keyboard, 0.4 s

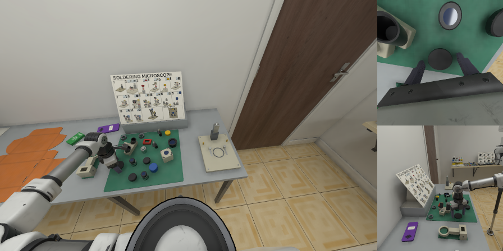R -394 652 332, 0 100 0, 54 0 -84, 78. Base. Camera 678, 0 72 70, 100 0 0

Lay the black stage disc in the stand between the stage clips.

> x40
